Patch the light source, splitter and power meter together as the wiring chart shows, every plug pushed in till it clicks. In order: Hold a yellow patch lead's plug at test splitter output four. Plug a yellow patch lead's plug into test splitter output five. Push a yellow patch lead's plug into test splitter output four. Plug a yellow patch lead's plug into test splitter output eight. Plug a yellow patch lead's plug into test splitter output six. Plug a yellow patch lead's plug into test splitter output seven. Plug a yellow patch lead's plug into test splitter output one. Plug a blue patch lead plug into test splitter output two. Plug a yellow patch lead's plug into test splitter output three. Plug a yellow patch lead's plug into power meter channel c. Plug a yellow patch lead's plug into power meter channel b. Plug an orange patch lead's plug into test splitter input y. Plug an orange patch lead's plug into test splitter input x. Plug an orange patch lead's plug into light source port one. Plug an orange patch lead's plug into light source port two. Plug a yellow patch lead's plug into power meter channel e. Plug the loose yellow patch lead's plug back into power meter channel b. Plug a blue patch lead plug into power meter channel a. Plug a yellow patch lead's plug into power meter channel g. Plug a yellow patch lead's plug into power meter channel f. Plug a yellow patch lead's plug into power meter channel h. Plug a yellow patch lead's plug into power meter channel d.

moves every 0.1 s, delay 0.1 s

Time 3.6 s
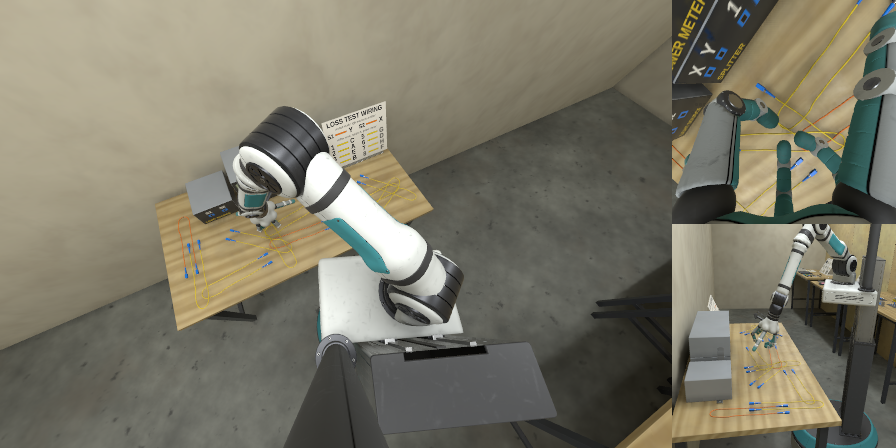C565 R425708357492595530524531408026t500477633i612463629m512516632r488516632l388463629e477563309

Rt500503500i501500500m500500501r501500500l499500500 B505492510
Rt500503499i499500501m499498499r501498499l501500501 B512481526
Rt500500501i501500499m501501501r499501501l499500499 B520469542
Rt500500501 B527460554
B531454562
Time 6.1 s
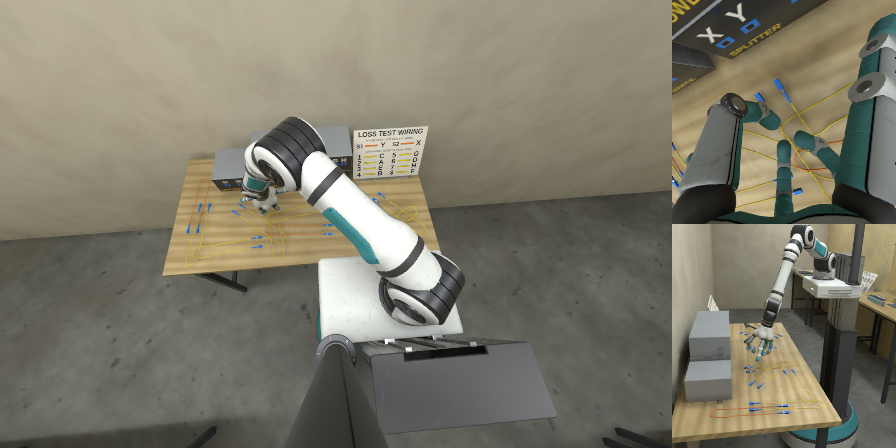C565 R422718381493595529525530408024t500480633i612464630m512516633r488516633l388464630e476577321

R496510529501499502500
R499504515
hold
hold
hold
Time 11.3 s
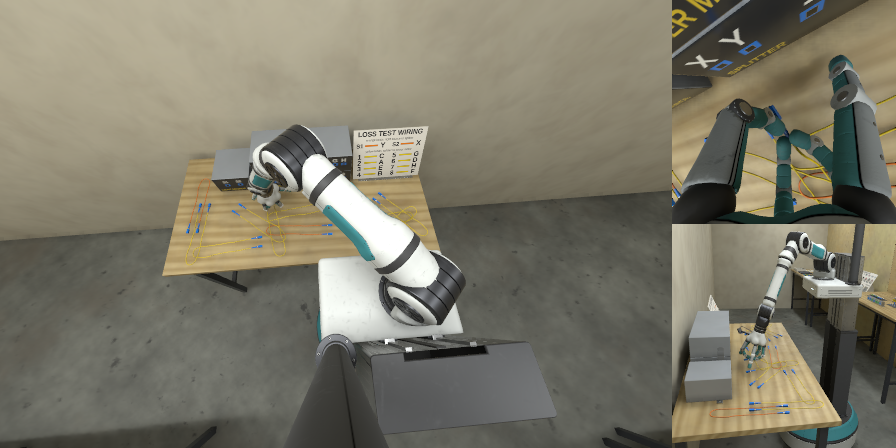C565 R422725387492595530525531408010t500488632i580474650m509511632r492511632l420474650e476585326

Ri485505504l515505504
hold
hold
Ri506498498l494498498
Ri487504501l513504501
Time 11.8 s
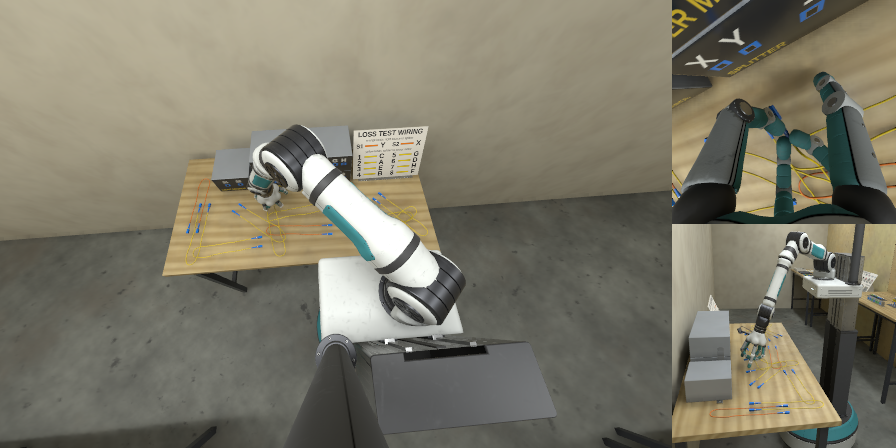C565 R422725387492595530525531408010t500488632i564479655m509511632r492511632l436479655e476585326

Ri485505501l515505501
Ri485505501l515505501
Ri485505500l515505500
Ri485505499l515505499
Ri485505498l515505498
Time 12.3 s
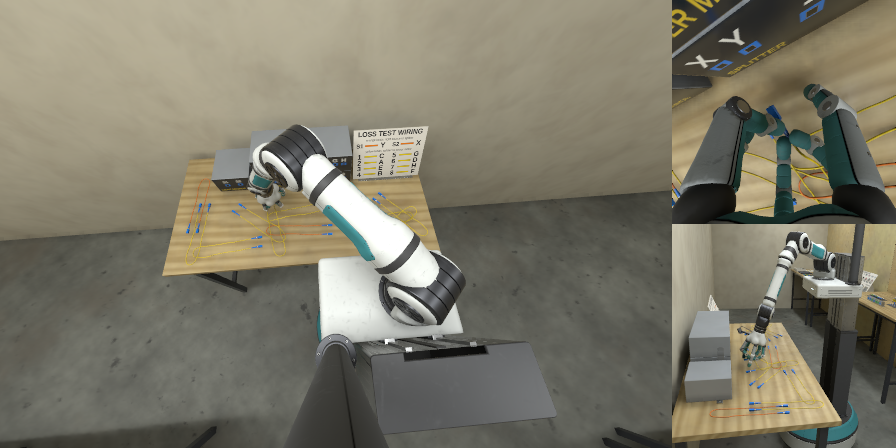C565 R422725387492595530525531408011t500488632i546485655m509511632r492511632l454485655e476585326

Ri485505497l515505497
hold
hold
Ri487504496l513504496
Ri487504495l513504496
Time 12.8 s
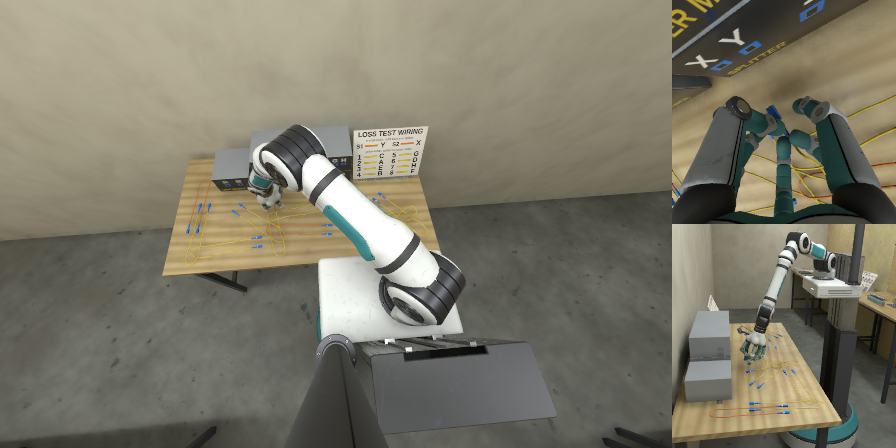C565 R422725387492595530525531408011t500488632i529491652m509511632r492511632l471491652e476585326

Rl510503496
Ri494502497l506502497
hold
hold
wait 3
Rt500495508i494502500l506502499
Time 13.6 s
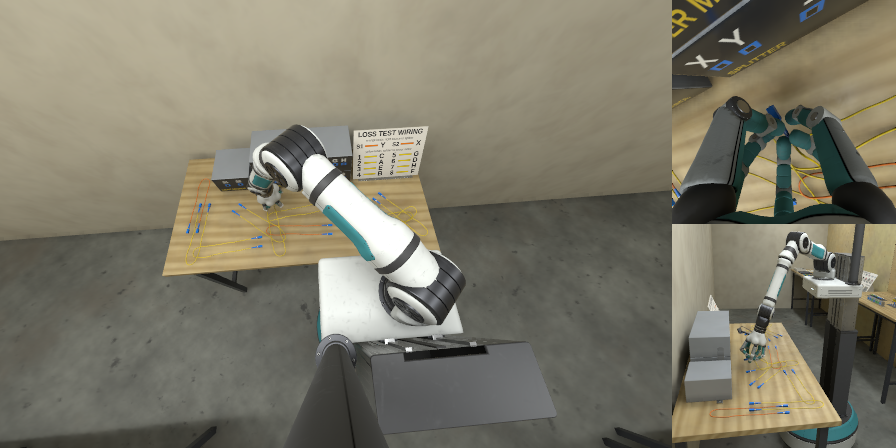C565 R422725387492595530525531408011t500488632i515495647m509511632r492511632l485495647e476585326

hold
Rt500496508i494502499l506502499
Rt500495507i496501499l504501500
Rt500493507i495502499
Rt500490507i494502499l505501499
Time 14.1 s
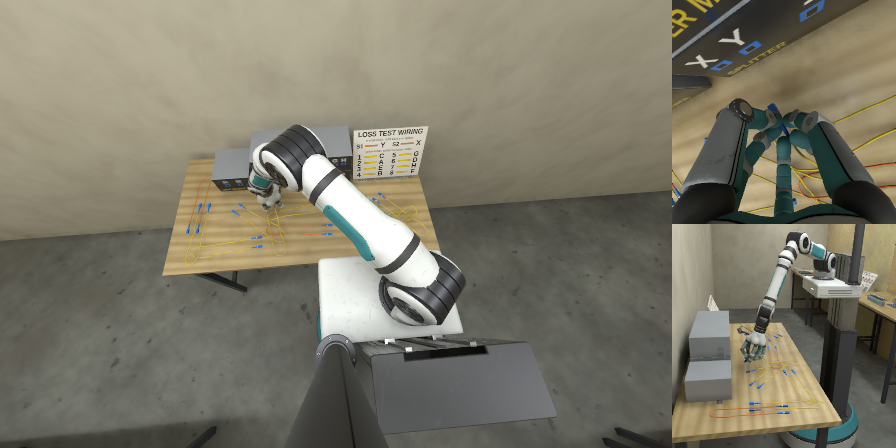C565 R422725387492595530525531408015t500482642i510497647m509511632r492511632l490497647e476585326

hold
hold
Rt500502498i498500498l502500499
Ri499499498l504500497
Ri499498498l505499497
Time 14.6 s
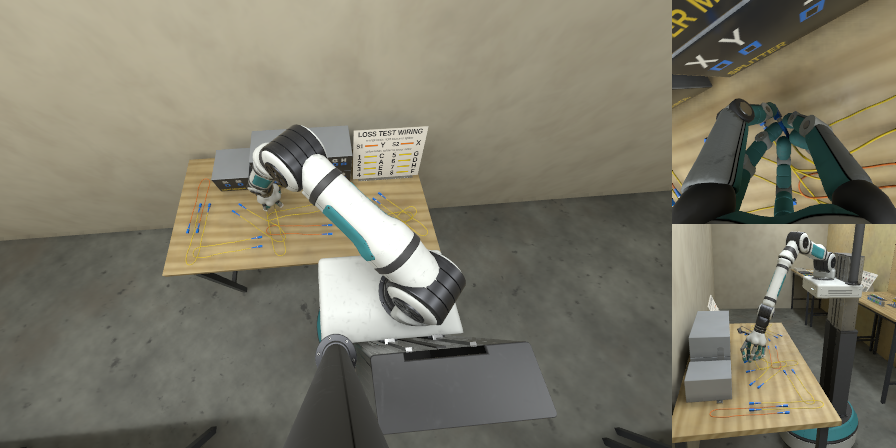C565 R422725387492595530525531408021t500473648i510498648m509511632r492511632l490498648e476585326

Ri496498497l506499496
Ri491501495m504505499r496505499l509502494
Ri487503492r496506501l513504492
Rt500501499m506510506r493510506
Rt500502499m503506505r496505505l512502493
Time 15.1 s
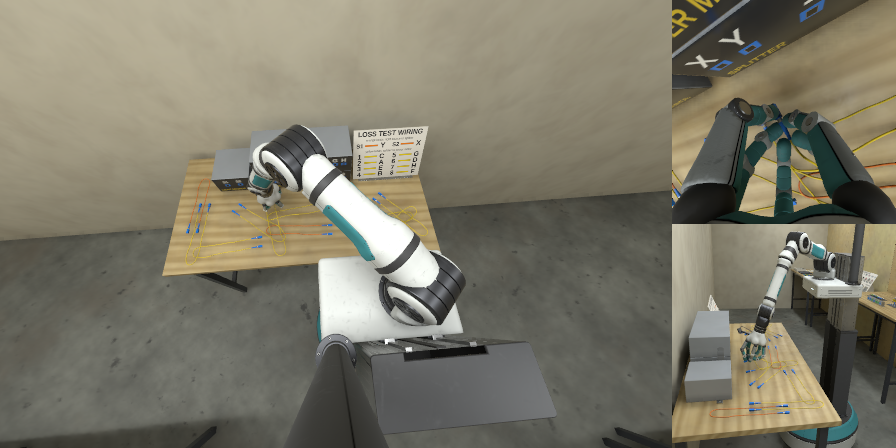C565 R422725387492595530525531408024t500476647i510497647m512514631r489514632l492498646e476585326

Rt500501500i488501493m501503504r498503504l511500494
Rt500499500m501501503r499501503
Rt500499501m501501503r499501503
hold
hold
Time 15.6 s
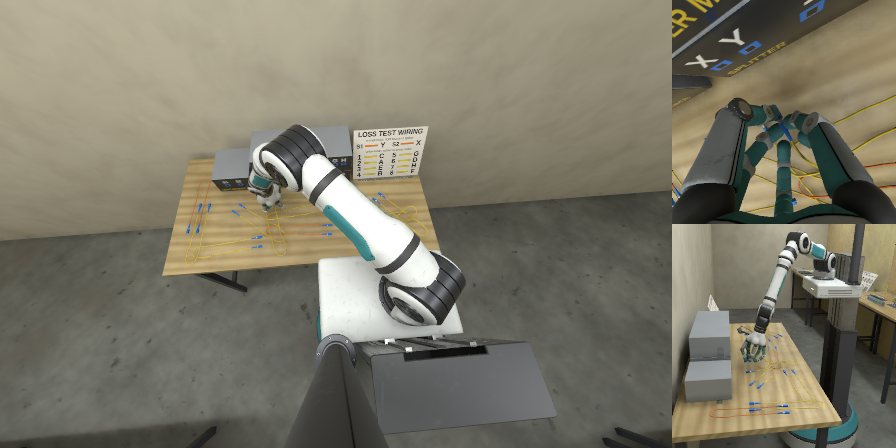C565 R422725387492595530525531408034t500476646i510498646m515521638r485520639l493499646e476585326

hold
Rt500506500m501501502r499501502
Rt500508501
Rt500508501
Rt500508501
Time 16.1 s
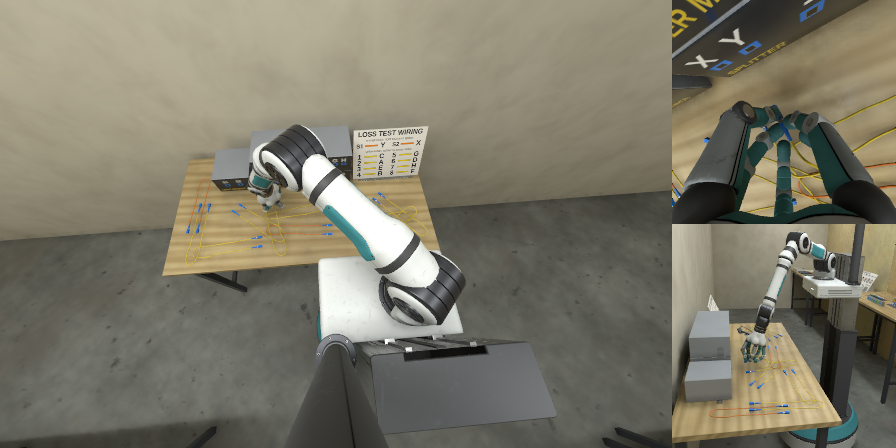C565 R422725387492595530525531408034t500479648i510498646m516522641r484522641l493499646e476585326

Rt500512497
Rt500513494
Rt500509493i488499494l511498494
hold
hold
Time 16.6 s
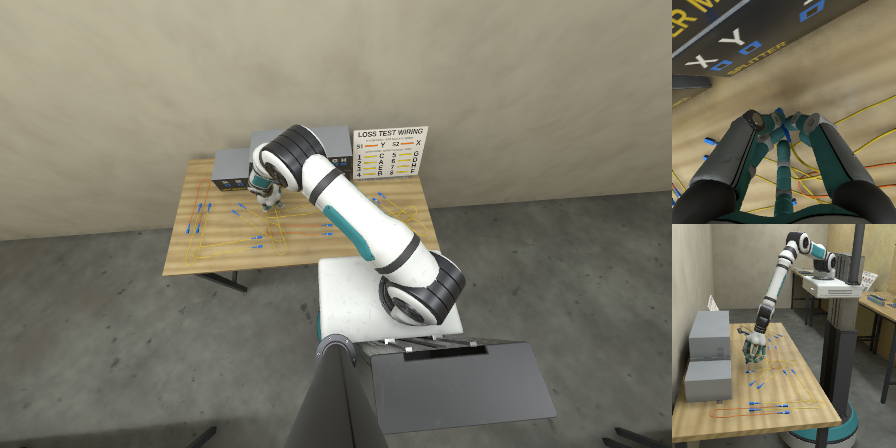C565 R422725387492595530525531408029t500488647i510501646m517522641r484522642l493501645e476585326

hold
R502498499
R507493501502501498500
R514489502504503495500
R520488502507505493500
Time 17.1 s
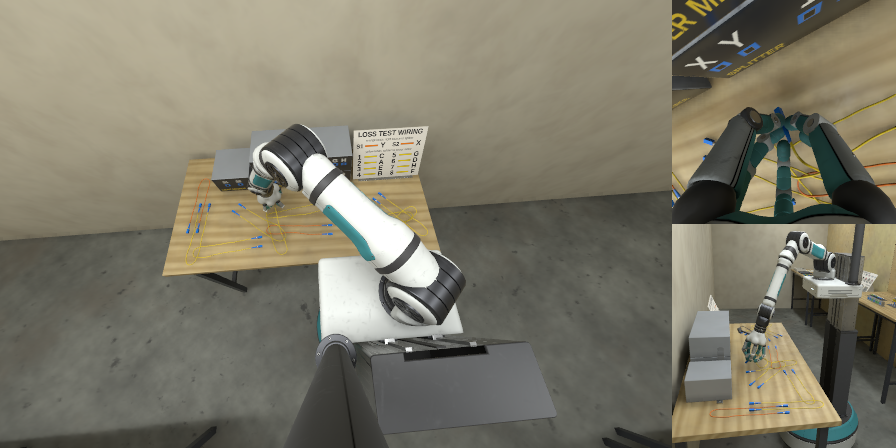C565 R423724387493595531525531408029t500488645i510500646m517522641r484522642l493501645e476584326

R523489503511506491500
R524490504514506491500
R525494504516505491500
R526497504517504493500
R526499504517503495500
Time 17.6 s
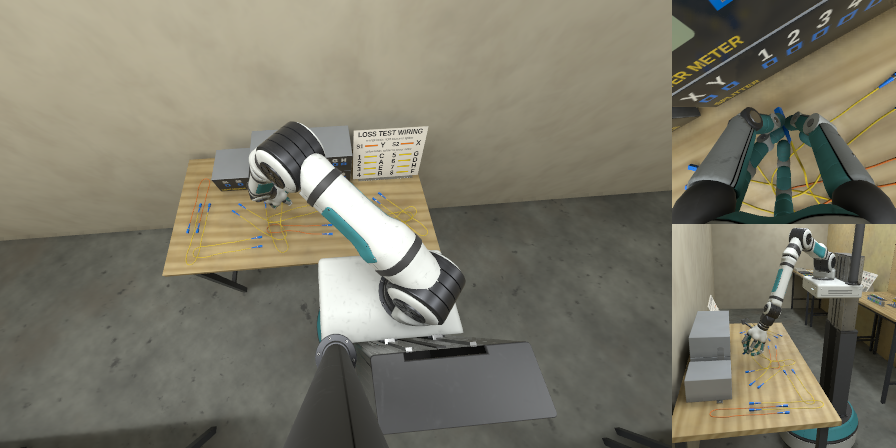C565 R435719390511586549522546414029t500488645i510501646m517522641r484522642l493501645e475581322

R527500504517502498500
R527500504517500501500
R527500505516498504500
R527500505515498506500
R527502505513498509500
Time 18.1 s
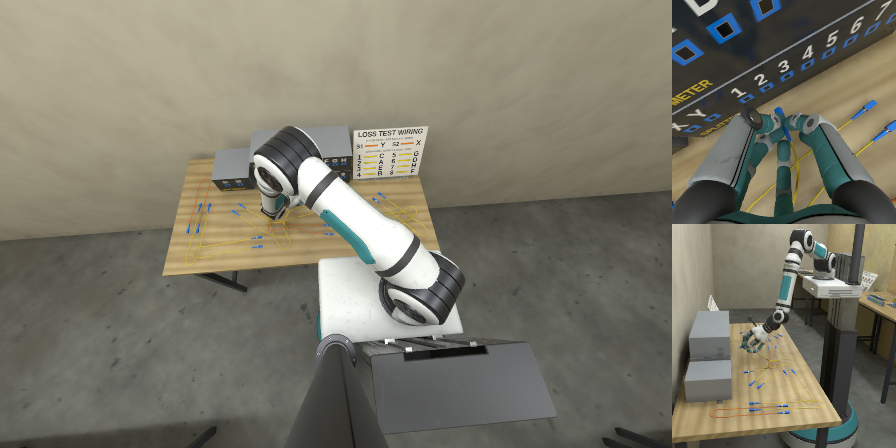C565 R450718394513567573522570432029t500488645i510501646m517522641r484522642l493501645e474583322

R527504505511497513500
R526508504508497517500
R524511504505497518500
R521512503502498514500
R518511502500500509500
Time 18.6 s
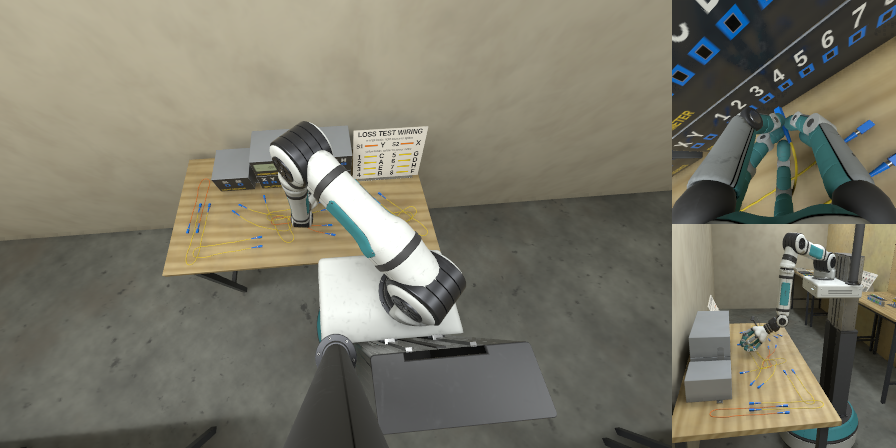C565 R463722397495554584505584446029t500488645i510501646m517522641r484522642l493501645e479587331

R510506501
R504502500500500501500
hold
hold
hold
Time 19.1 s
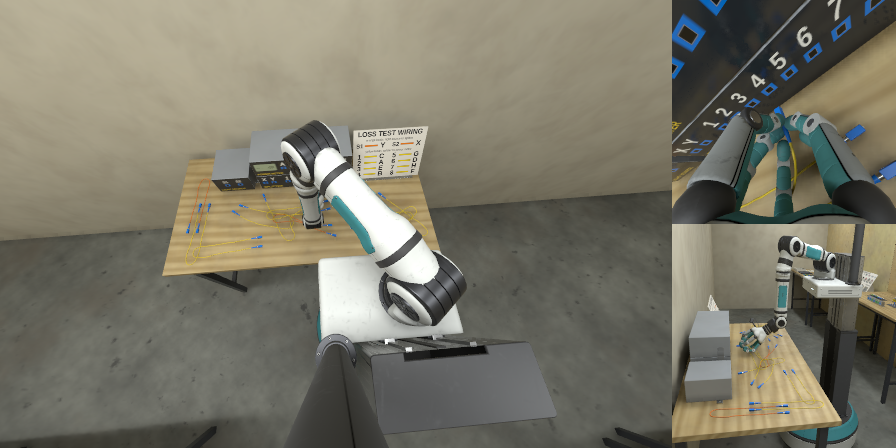C565 R467725398490554584498584446029t500488645i510501646m517522641r484522642l493501645e482590335

hold
hold
R500498504
R500498509
R500498511
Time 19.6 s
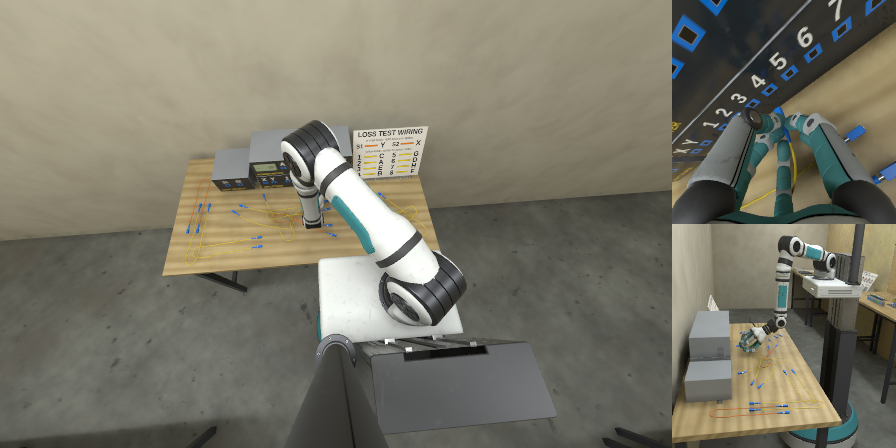C565 R467725398490554584498584446029t500488645i510501646m517522641r484522642l493501645e483590335

R501498511
R501498511500499500500
R500498510
R500498508
R500498505
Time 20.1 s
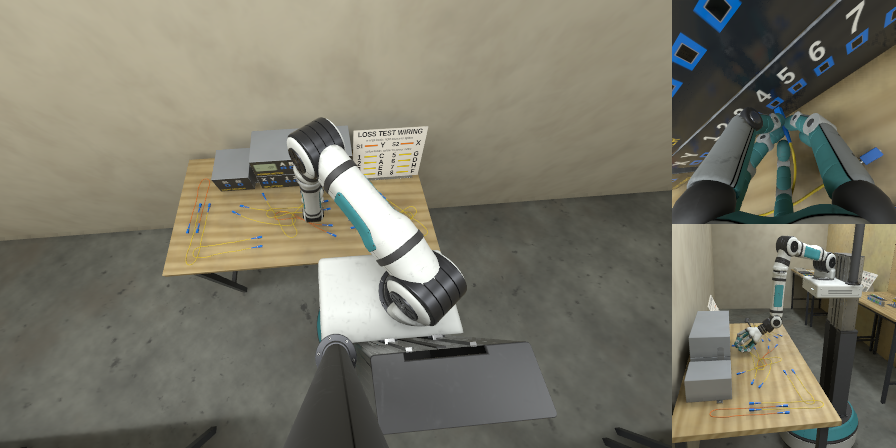C565 R466725405490554584498584446029t500488645i510501646m517522641r484522642l493501645e485591337

R500498503
R500499503501500500500
R501499504507501500500
R501500504513501501500
R500501503516501502500
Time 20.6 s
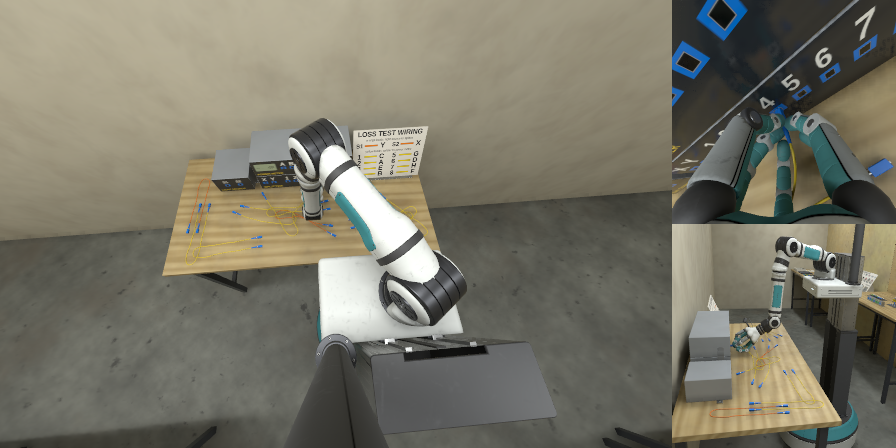C565 R466724407490551586498586449028t500489645i510501646m517522641r484522642l493501645e485593338

R500500503516501502500
R501499503510501501500
hold
hold
hold
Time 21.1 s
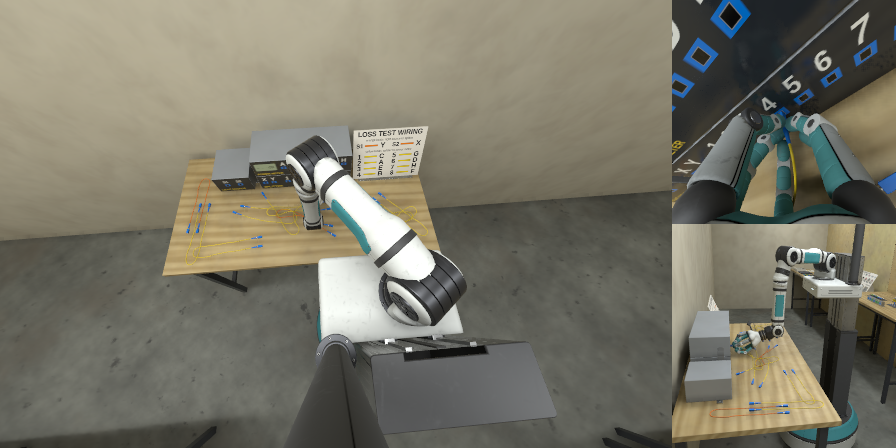C565 R466725408491533594496594466028t500490644i510502646m517522641r484522642l493502645e482603338

hold
hold
Rt500496502m496495501r504495501
Rt500509499
Rt500509499m496495501r504495501
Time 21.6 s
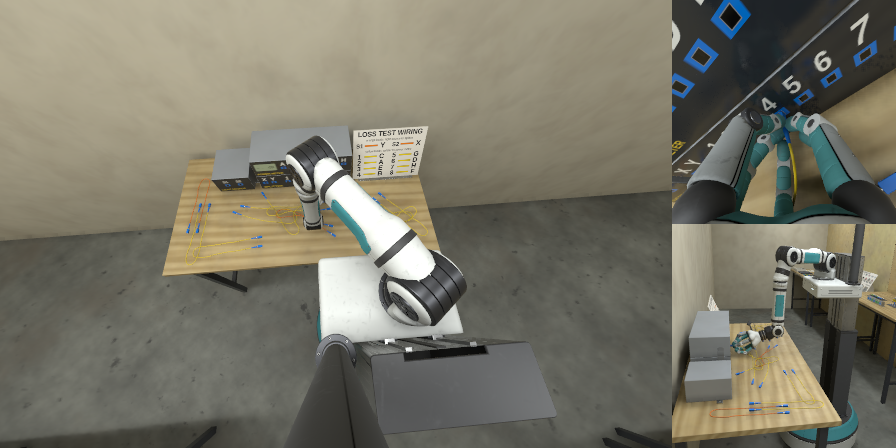C565 R466725408491533594496594466027t500489645i510502646m516521641r484521642l493502645e482603338

R500498502t500509499m496495501r504495501
Rt500510498m496495501r504495501
Rm496495500r504495500
Rt500509496m496495500r504495500
Rt500496499m497495500r504495500
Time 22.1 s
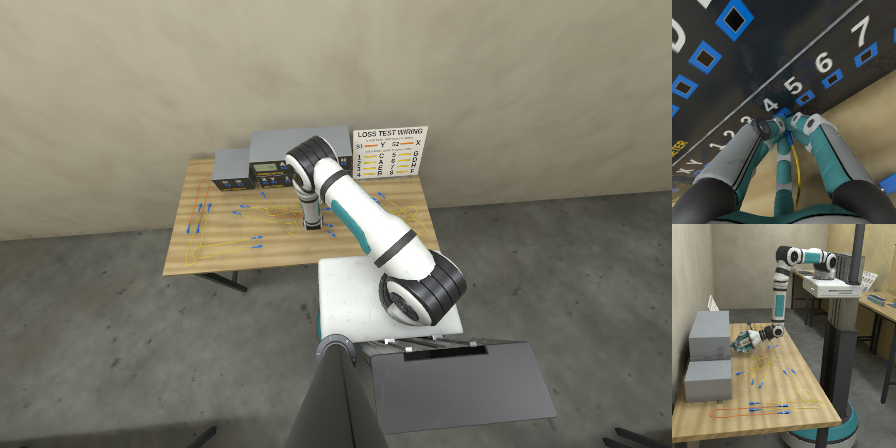C565 R466724408491532594496594467011t500495647i509500646m510515644r490514644l494501645e482603338

Rt500493500m497494500r504495500
Rt500493500r503495500
Rt500499499m497495499r503494499l509500495
Rt500503499i490501494m496495499r503494499
Rm496495499r503495499
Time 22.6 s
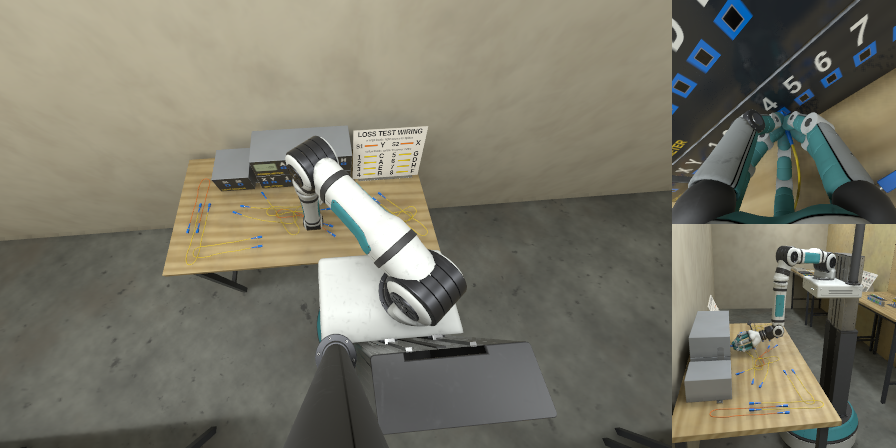C565 R466724408491533594496594467011t500488647i508498645m509511646r493511647l494498645e482603338

R500499505
R500498508m495495499r504495499
R500498510m495496499
R499499511m494496499
R499499511m494497499r506492496
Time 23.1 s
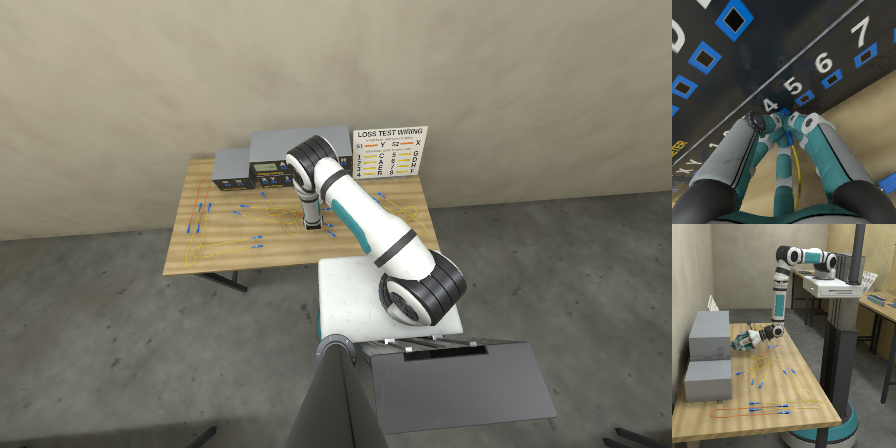C565 R466724409491533594497594467009t500489648i508499645m509511649r493510649l494500645e482603339

Rt500503499m493496498r507490494
Rm493495497r508489492
hold
hold
R499499512
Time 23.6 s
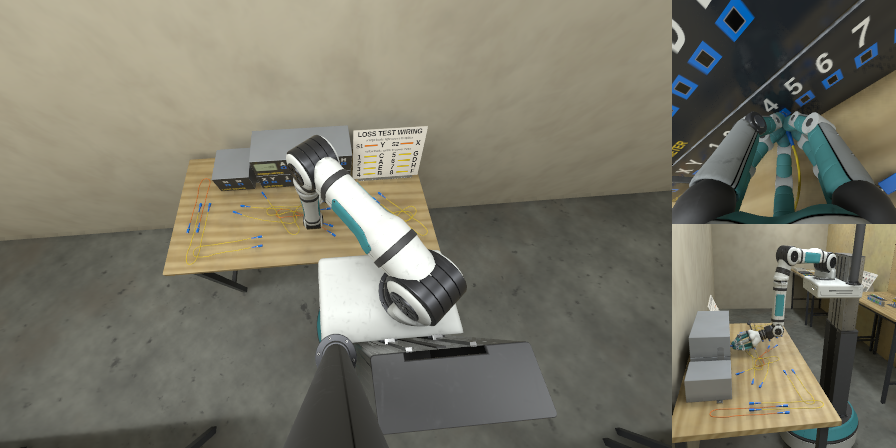C565 R466724409491533594497594466008t500489648i508499645m508511650r494509649l494500644e482603339

R499499513r502497498
R499500514
Rr503495497
R499500513r505492495
Rr507489493
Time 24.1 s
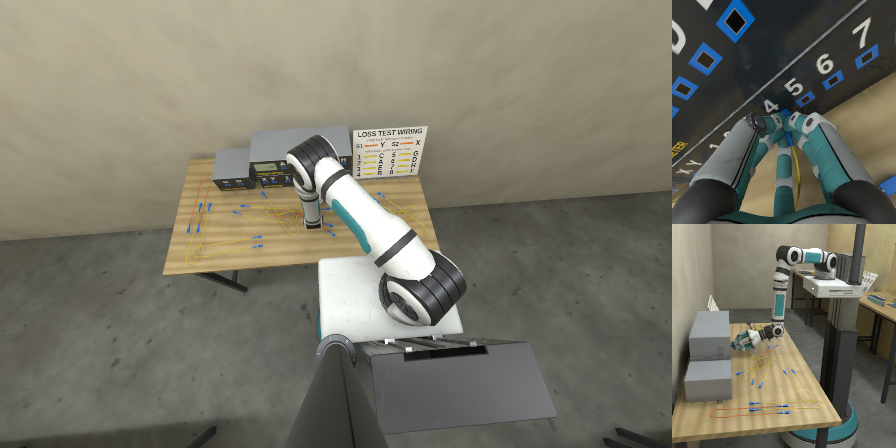C565 R466724410491533594497594466008t500489648i508500645m507512650r493510648l494500644e482603340

Rr507488493
R500500510
R500499506
R501499503
R501498500500500500500r502497498
Rr503497498
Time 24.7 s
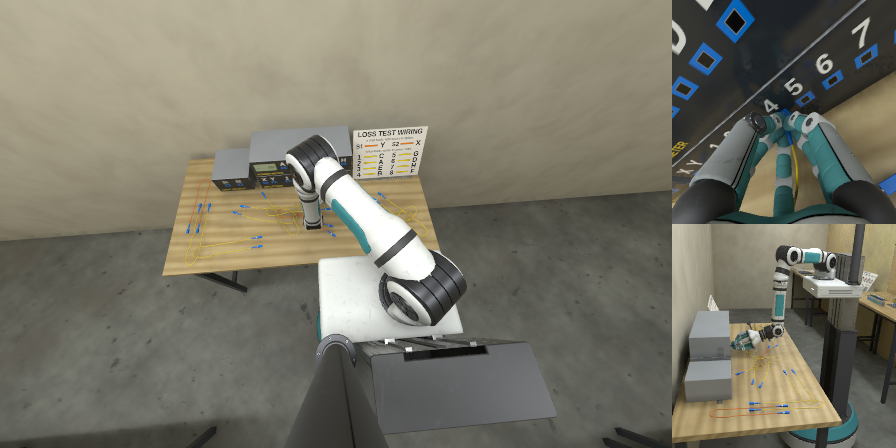C565 R466724408491533594497594466008t500489648i508499645m507511650r493508648l494499644e482602338

Rr504495496
R501499501r506492494l509501495
Rr508491493
Rm504505501r497505501
hold
Rm504505500r496505500
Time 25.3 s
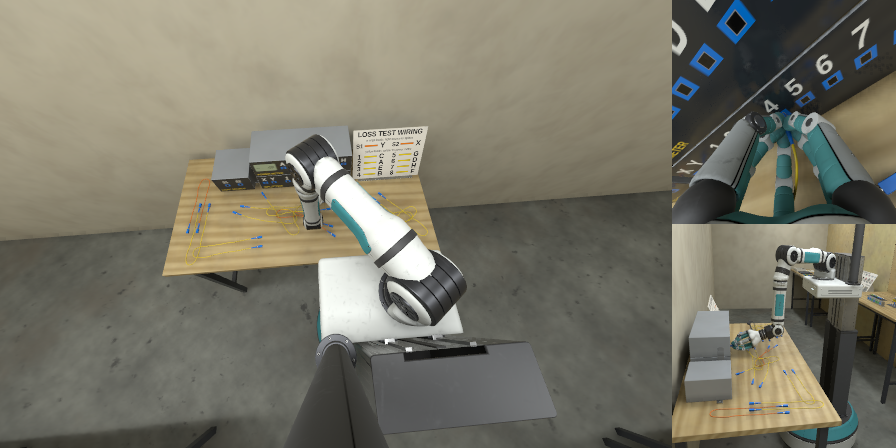C565 R466724408491533594497594466011t500489648i508499645m508513650r493511648l494499644e482602338

Rm504505500r496505500
Rm502502500r496505500l508499496
Rm500501500r497503500
Rm499499500
hold
hold
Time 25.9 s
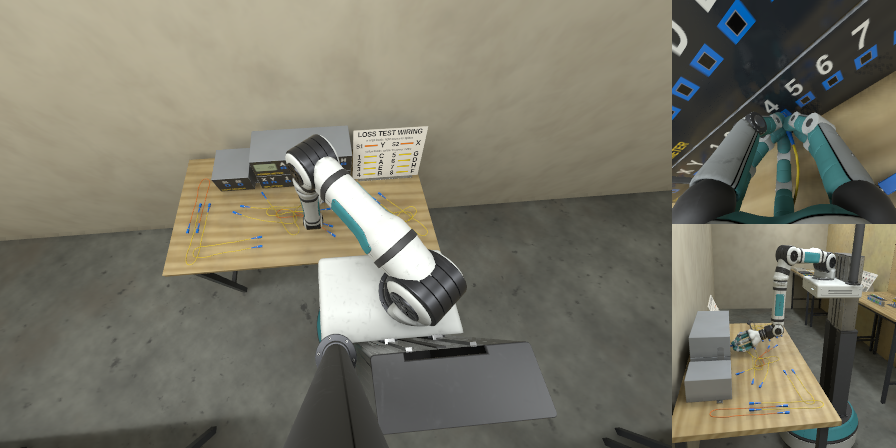C565 R466724408491533594497594466020t500489648i508499645m511517650r487517648l495500644e482602338

hold
R501500496
R501501493
R501501491
R502501490m501501499r500501500
R502500492494499500500m503504499r499501499
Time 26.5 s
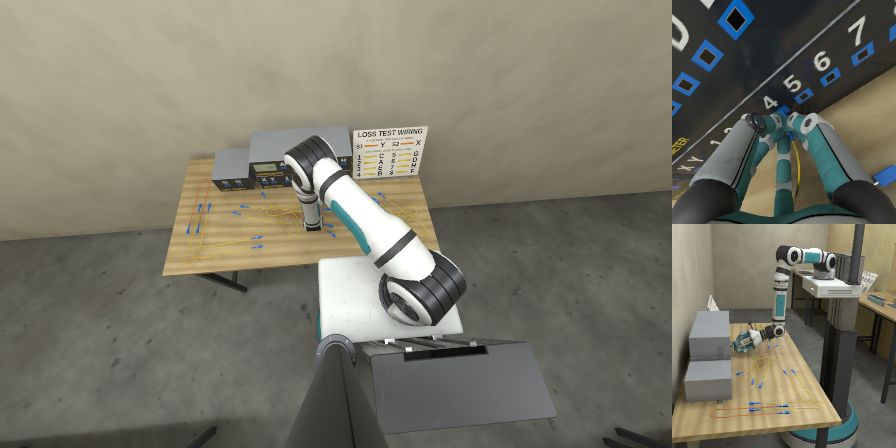C565 R466724406491533594497594466020t500488648i506498645m511517650r487517648l495500644e481602337

R502498494488499499500m504505500r499502499
R501497495485499499500m504504499
R501498494485499499500m502501499
R501498496490500499500m500500498
Rm499499498
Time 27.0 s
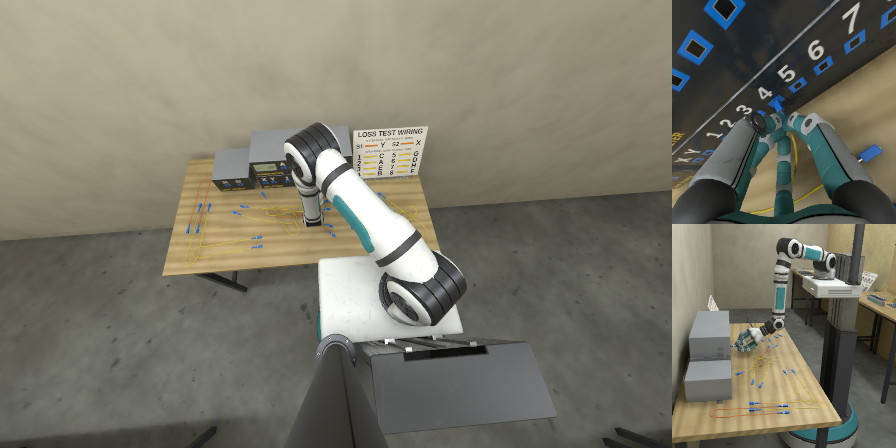C565 R467725402490551585498586449025t500489648i507499645m515521649r486519647l495500644e484592337

hold
hold
R495493496498499497500
R489488493494498492500
R482485489489498489500
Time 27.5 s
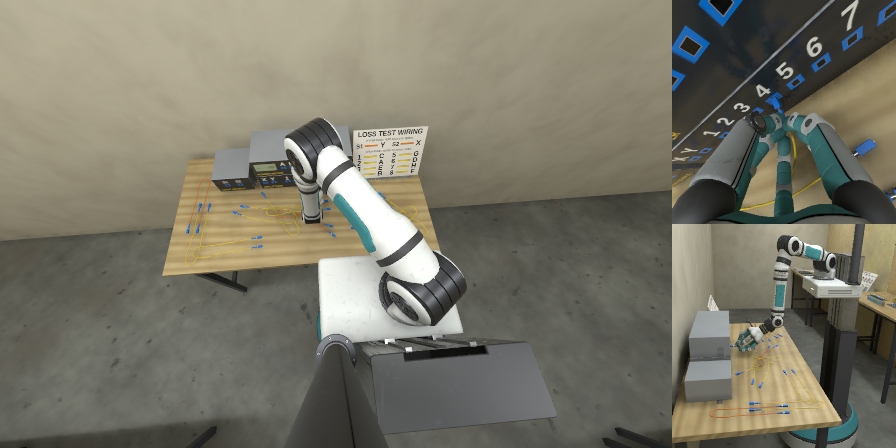C565 R466724401491555583501583445024t500489648i507499645m514520647r486519647l495500644e484589335

R479485487485498489500
R476489486482497491500
R475496486480495495500
R476504487479494499500
R479510488480493502500
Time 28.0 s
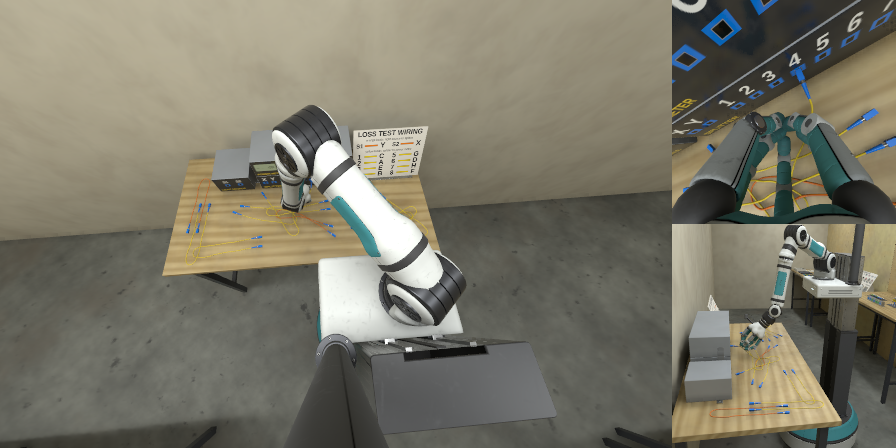C565 R454719395497577564517563424024t500489648i507499645m514520647r486519647l495500644e483576328

R483512490485494503500
R488510492490495503500
R494506495495497502500
hold
hold
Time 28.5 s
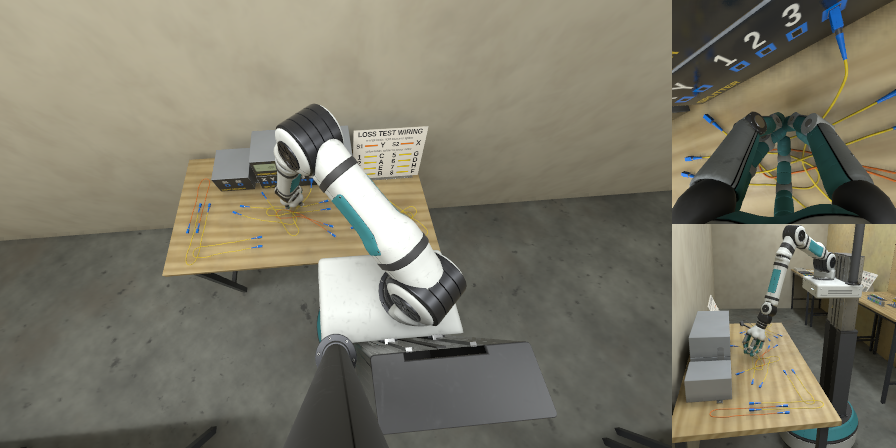C565 R445725390489590543523544413024t500489648i507499645m514520647r486519647l495500644e483577329

hold
hold
hold
R502499499
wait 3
R502503499
R502507499
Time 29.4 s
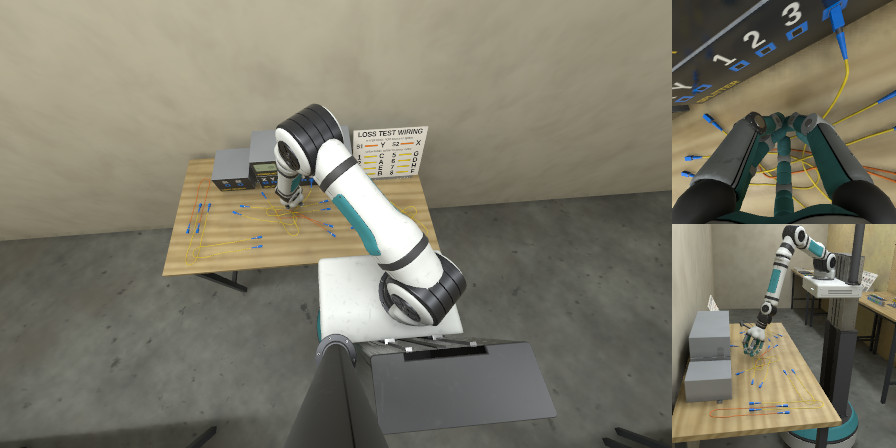C565 R445725390489590543523544413024t500489648i507499645m514520647r486519647l495500644e483577330

R501509499
R501509498
R501509498
R501507499
R501504499
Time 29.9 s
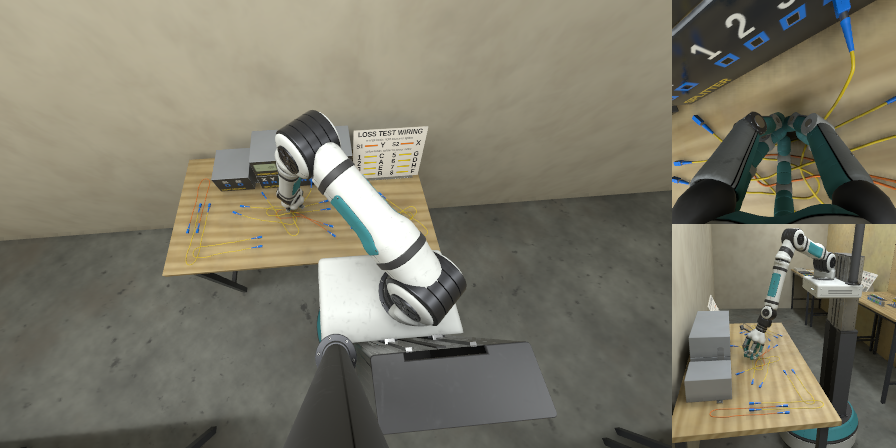C565 R445731390489590543523544413024t500489648i507499645m514520647r486519647l495500644e482581331

hold
hold
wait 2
Rt500492500i506497501l495496501
hold
Rt500492499i506497501l494497501
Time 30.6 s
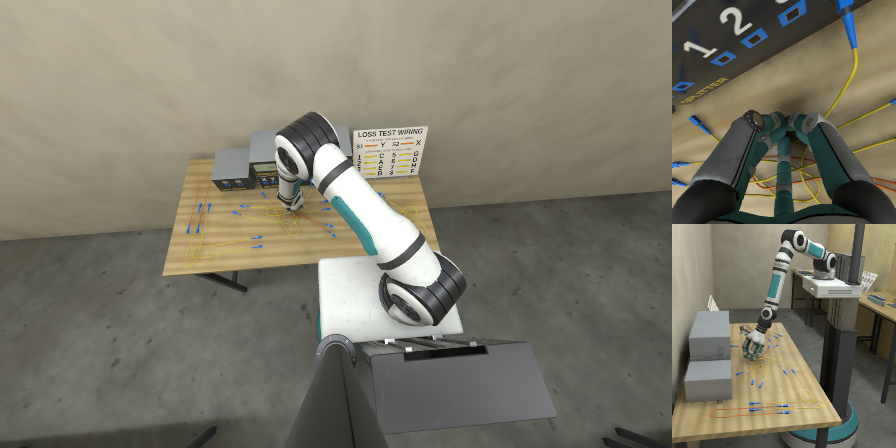C565 R445731390489590543523544413026t500485648i509498645m514520647r486519647l493498644e482582331

Rt500495499i506498500l494498501
Ri506498500l494498500
Ri506498500l494498500
Ri507498500l494498500
Ri507497501l493498500
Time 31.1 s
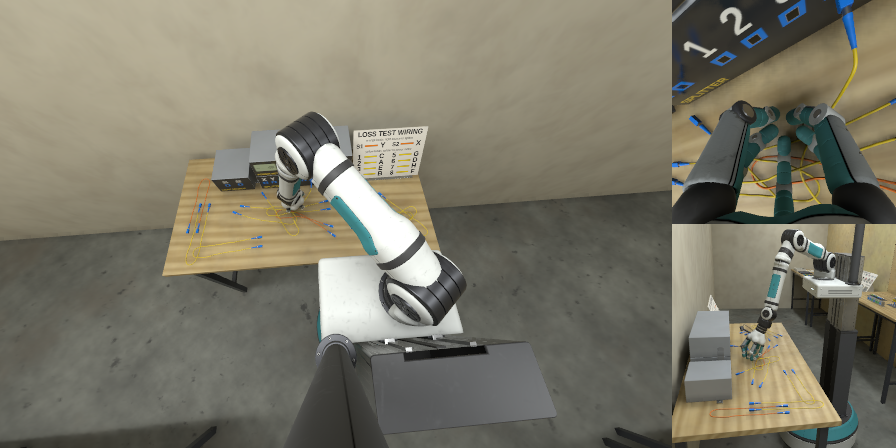C565 R445731390489590543523544413031t500478647i518494645m514520647r486519647l485495645e482582331

Ri508497501l492498501
Ri506498501l491497502
hold
hold
R502487499
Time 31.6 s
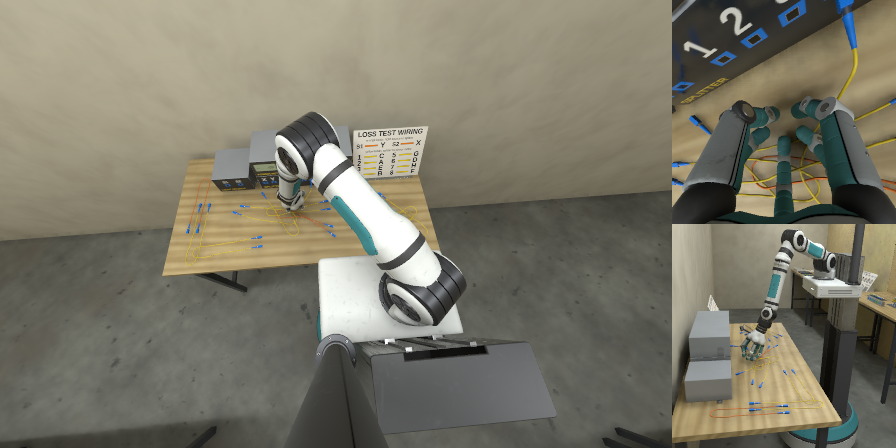C565 R445731390489590543523544413031t500478647i526491646m514520647r486519647l474492647e482582331

R502475499
R501470499
R502473499
R501483499
hold
